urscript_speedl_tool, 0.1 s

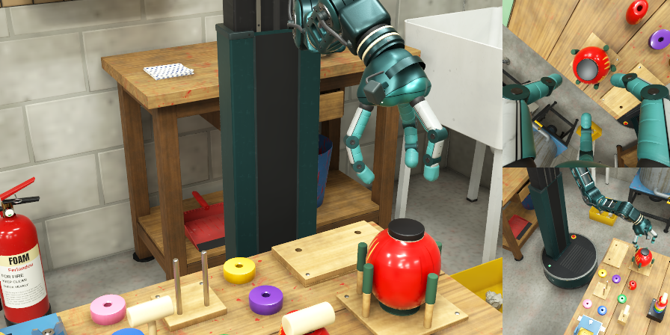R 203 386 837, 14 97 -21, -55 25 79, 81, tips 0 -49 153, 43 25 152, -43 25 152. Base. Camera 604, -1 42 91, 100 2 0

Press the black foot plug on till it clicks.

speedl(in_tool([-0.046, 0.081, -0.062, 0.66, 0.02, 0.00]), a=5)
rq_move(116)
set_thumb([0.000, 0.000, 0.000])
set_index([0.000, 0.000, 0.000])
set_middle([0.000, 0.000, 0.000])
set_base([0.000, 0.000, 0.00])
